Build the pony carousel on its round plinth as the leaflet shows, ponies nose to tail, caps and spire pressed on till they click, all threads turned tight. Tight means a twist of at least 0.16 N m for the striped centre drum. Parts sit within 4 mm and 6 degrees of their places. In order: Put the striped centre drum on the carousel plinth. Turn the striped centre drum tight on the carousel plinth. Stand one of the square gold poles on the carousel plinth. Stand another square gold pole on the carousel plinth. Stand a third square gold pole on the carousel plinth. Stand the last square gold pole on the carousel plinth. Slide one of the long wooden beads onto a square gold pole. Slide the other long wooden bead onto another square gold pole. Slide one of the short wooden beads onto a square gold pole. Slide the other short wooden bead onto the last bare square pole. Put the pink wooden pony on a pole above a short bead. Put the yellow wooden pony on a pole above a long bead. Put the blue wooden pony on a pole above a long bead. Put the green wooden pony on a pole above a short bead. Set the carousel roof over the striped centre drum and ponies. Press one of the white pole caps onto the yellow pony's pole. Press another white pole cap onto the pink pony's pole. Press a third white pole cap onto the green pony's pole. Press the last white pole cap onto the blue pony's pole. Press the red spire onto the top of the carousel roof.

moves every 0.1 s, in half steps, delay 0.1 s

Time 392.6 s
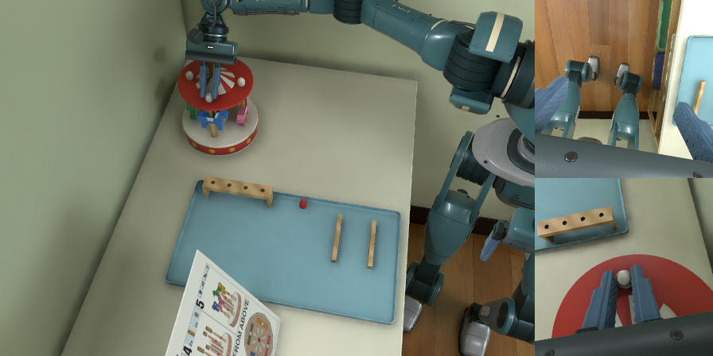C555 R465723467488580441402499518017e546678494 L605703347500600501409500541110e672654315

R501522503
R499526502
R500528504
R498526504
R497504501501500498500
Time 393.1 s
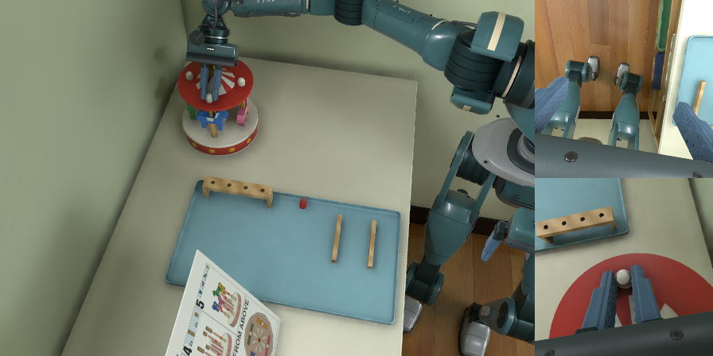C555 R465725467488579440402498518017e546678494 L605703346500600501409500541110e672654315

R498504504503500499500
hold
hold
hold
hold
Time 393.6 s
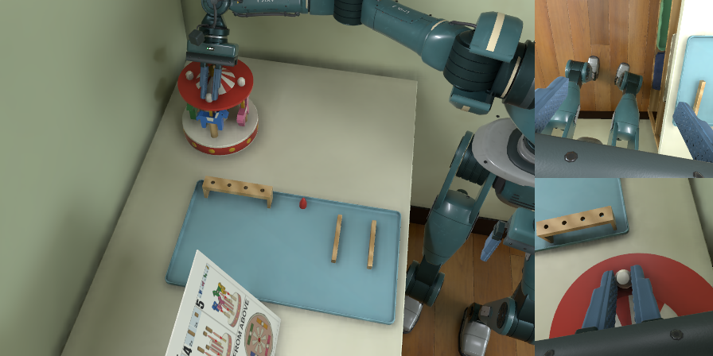C555 R465725467488579440402499518017e546678494 L605703347500600501409500541110e672654315

R500502500500500500500
hold
hold
hold
R500500500
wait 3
R500500500500500500514
hold
hold
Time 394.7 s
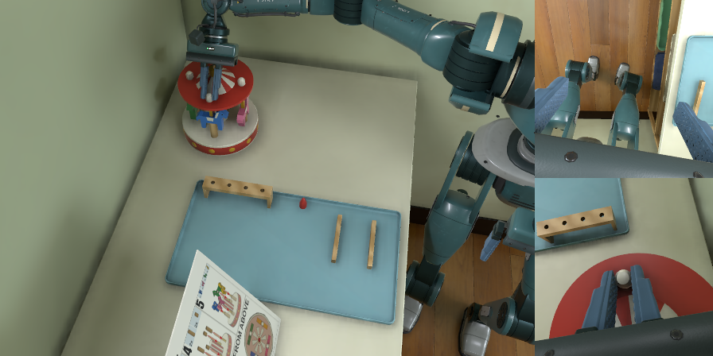C555 R465725467488579440402499518020e546678495 L605703347500600501409500541110e672654315

hold
hold
R500488500503500499500
R499470502
R501456498503500499500
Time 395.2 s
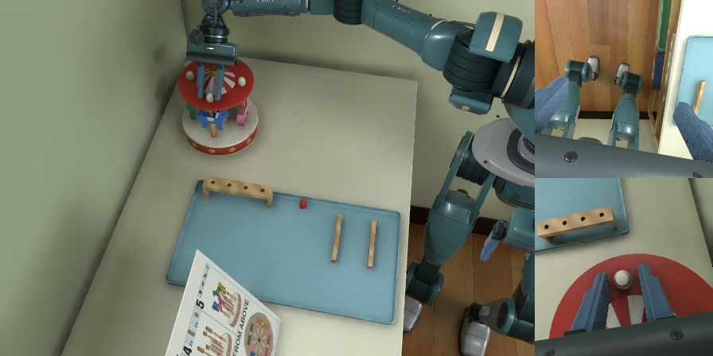C555 R465724467488579440402499518031e546677495 L605703347500600501409500541110e672654315

R504450496503500499504
R512462488505500498500
R524482478508500497505
R540504464513500497500
R554524453517500497500e540498527
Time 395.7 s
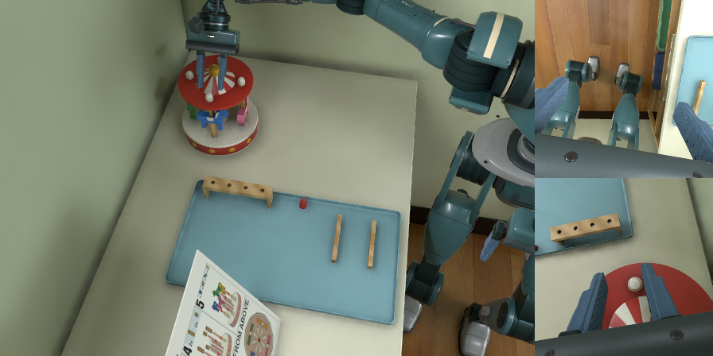C555 R468714465489582444402499518036e549673497 L605703347500600501409500541110e672654315

R567540442520500496500e541500525
R576550433522500495500
R583556427525500495500
R585558428528500494500e508474506
R586556426528500494500e488478496
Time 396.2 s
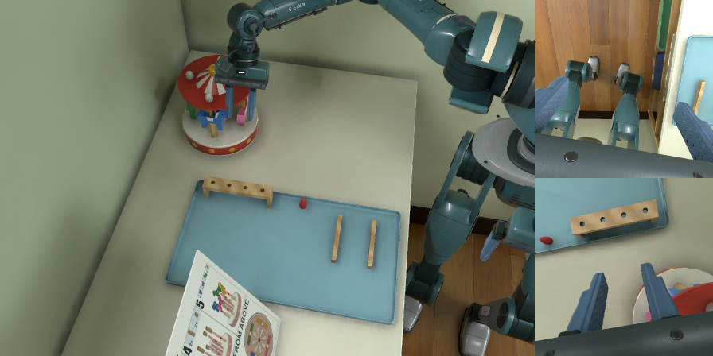C555 R486725449492592462402499518036e558669503 L605703347500600501409500541110e672653315

R584556426525500495500e472480484
R583556427525500495500e457480474
R585558428526500493500e441486462
R578550434523500494500e435494452
R570546441521500495500e435502447
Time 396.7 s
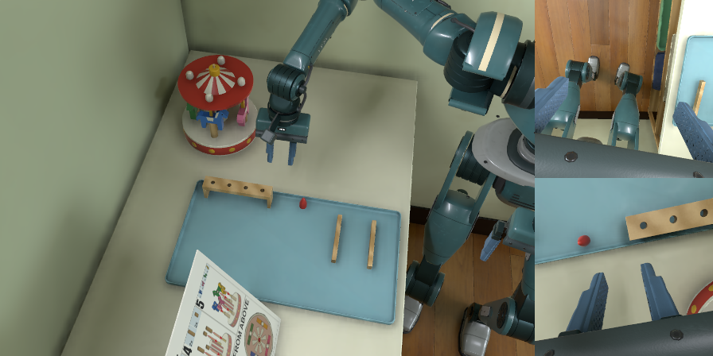C555 R508740430497599487402499518036e549664498 L605703347500600501409500541110e672653315

R553540457516502495500e445504453 L500500500
R530536475508502497500
R514528489503500499500
hold
hold
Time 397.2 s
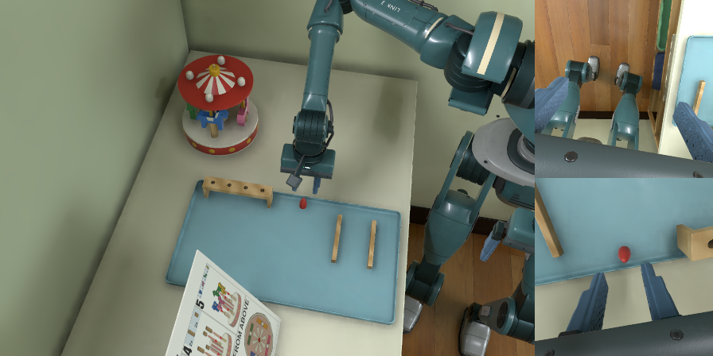C555 R520751420500600500402500519036e537665487 L605703347500600501409500541110e672654315

hold
hold
R498516499
R499534502
R499548502501502498500
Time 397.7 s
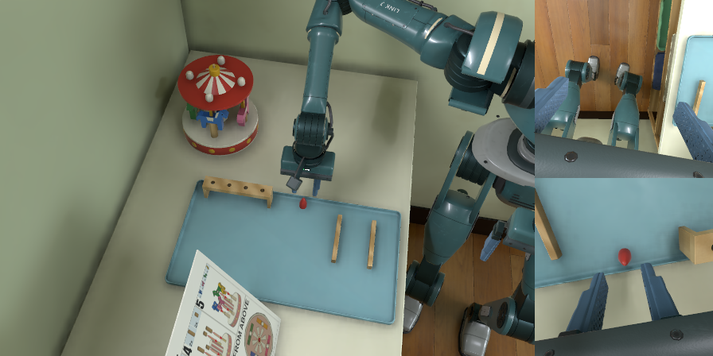C555 R520753420500600499402500519036e536665486 L605703347500600501409500541110e672654315

R499552502
R499548502500502500500
R500538500
R500528500
R502522501
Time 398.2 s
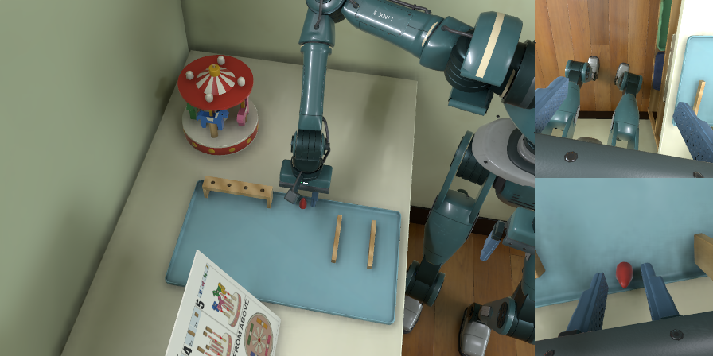C555 R520765420500600500402500520036e531665480 L605703347500600501409500541110e672654315

R502512501
hold
hold
R500500500500500500464
hold
hold
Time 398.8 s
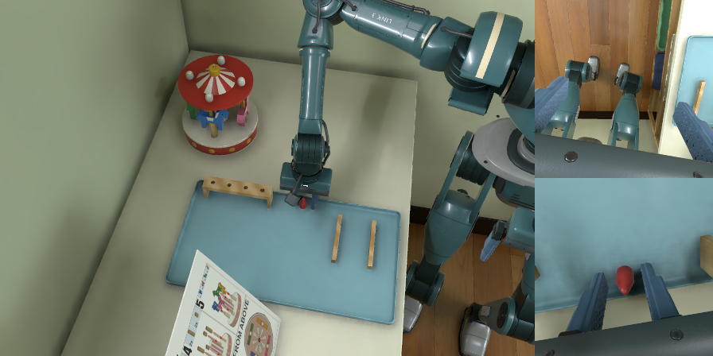C555 R520768420500600500402500521033e530666478 L605703347500600501409500541110e672654315

hold
hold
hold
R500498500
R498486499
R498474499
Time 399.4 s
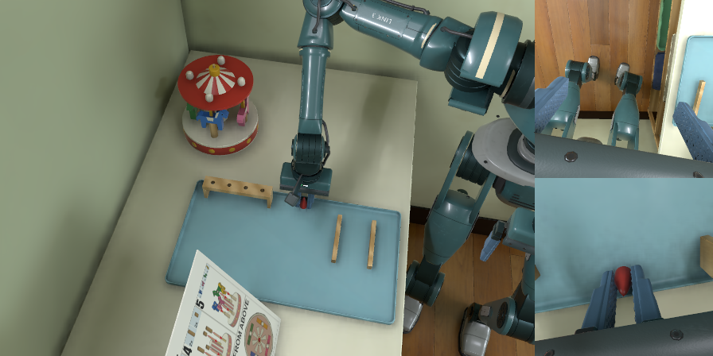C555 R520767420500600500402500521017e530666478 L605703347500600501409500541110e672654315

R500460500e519500525
R500452500e523502529
R501454498
R500466500
R500482500
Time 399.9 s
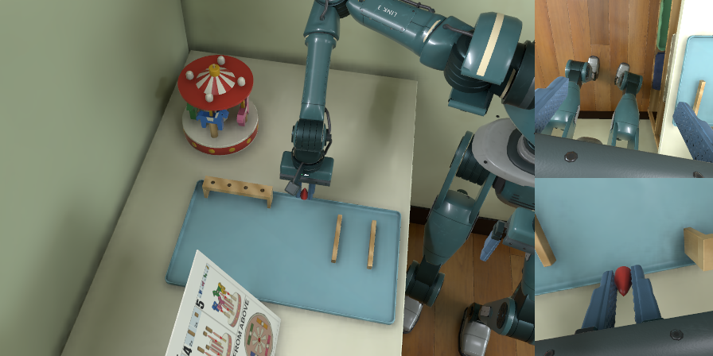C555 R520756420500600500402500520017e535665484 L605703347500600501409500541110e672654315

hold
hold
R491488509500504500500
R479472523500508500500
R462456546500516500500
